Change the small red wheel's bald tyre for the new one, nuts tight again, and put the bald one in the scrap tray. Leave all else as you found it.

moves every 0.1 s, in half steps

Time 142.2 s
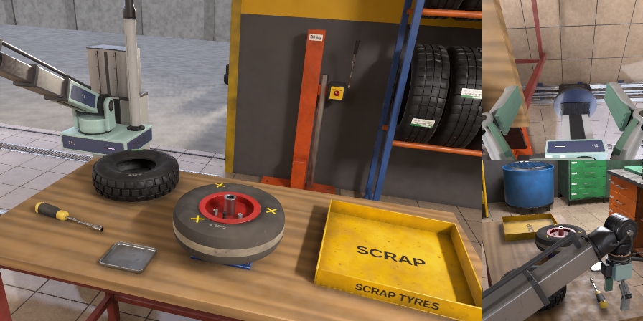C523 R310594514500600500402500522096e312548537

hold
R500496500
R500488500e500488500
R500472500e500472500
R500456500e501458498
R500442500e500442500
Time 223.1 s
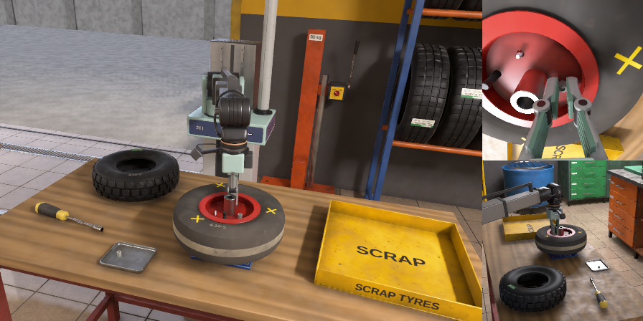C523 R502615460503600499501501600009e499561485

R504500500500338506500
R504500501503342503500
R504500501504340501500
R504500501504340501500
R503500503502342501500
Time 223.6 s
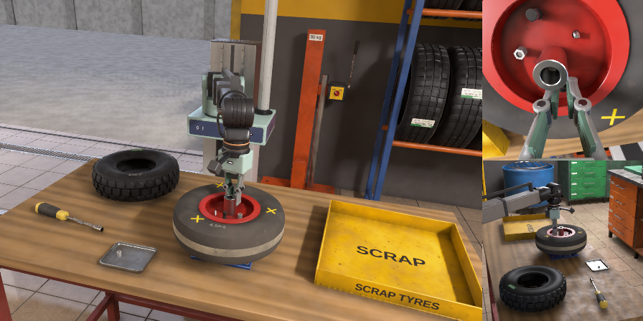C523 R502615459500600500411500546009e500561484

R503500503500342500500
R501500503500342500500
R501500503500342500500
R501500503502342501500
R501500503502342501500
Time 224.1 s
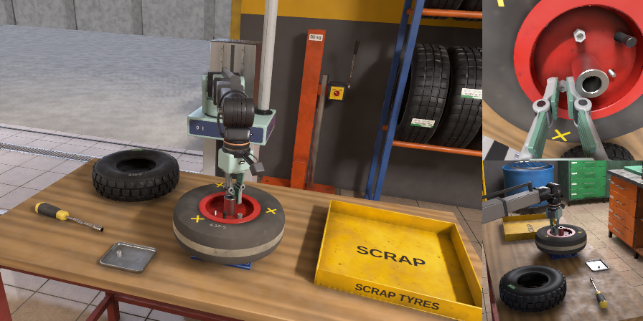C523 R503615460500600499424499434009e500561485

R499500502502342501500
R500500500503340503500
R500500500502342501500
R502500501499340502500
R503500499500338506500
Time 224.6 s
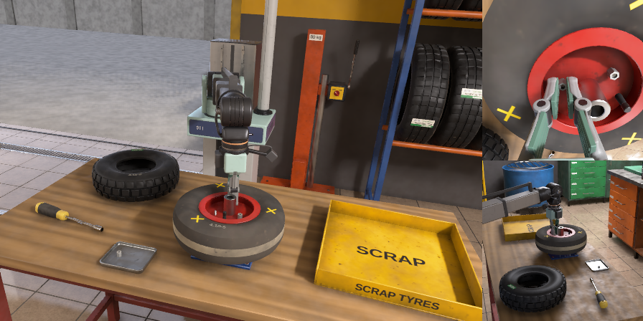C523 R502614460500600499524499403009e499561485

R504500500500340504500
R504500501502368501510
R504500501504412501505
hold
R500500500502484501500
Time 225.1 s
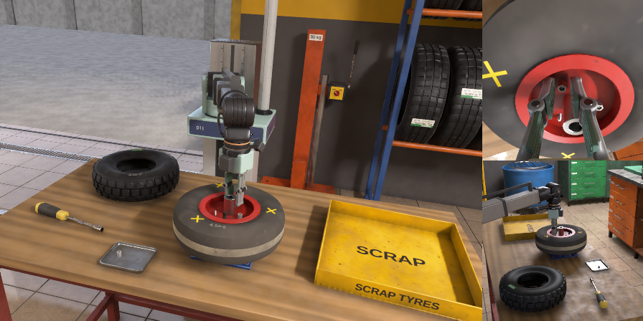C523 R503614460500600500580500440015e500561485

hold
hold
R500496500500514500500
R499488502500542500500
R499484502500578500500
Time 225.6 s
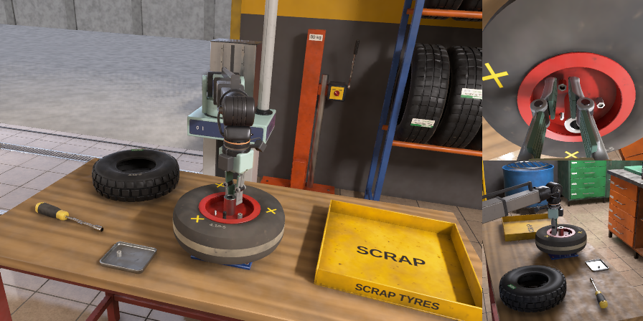C523 R503613460500600500574500432014e500560485

R501488503500612500500
R501494503500636500500
R501498503500650500500
R499498502500656500500
R500500500500658500500
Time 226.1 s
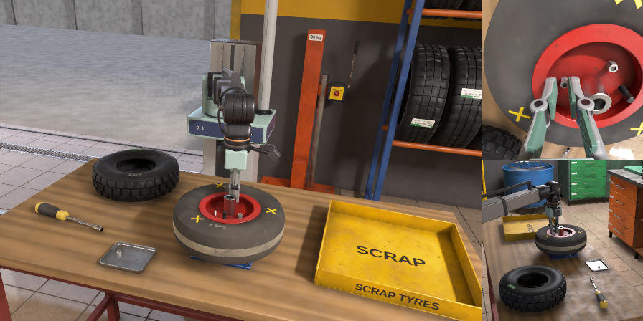C523 R503612460500600500487500401014e501559485

R500500500500658500500
R500500500500658500500
R500500500500658500500
R500500500500658500500
R500500500500658500500
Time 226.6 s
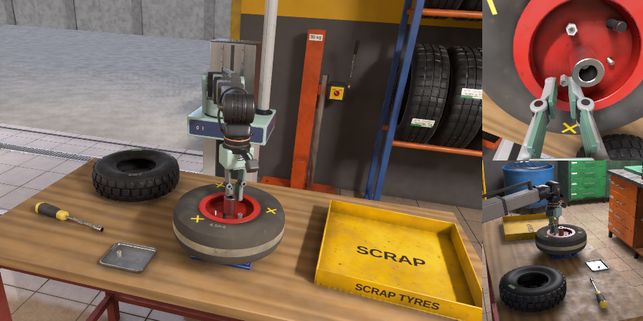C523 R503612460500600500406500466014e500559485

R500500500500658500500
R500500500500658500500
R500500500500658500500
R500500500500658500500
R500500500500658500500
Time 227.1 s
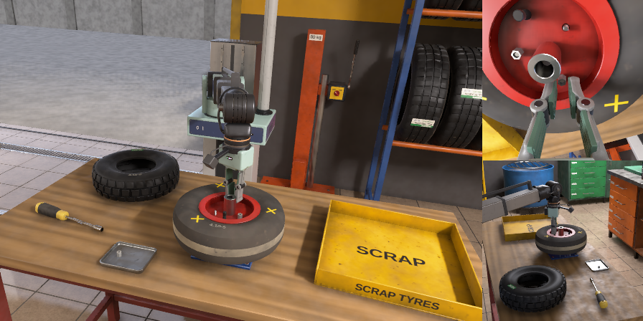C523 R503612460500600500427500568014e501559485

R500500500500658500500
R500500500500658500500
R500500500500658500500
R500500500500658500500
R501500498500658500500
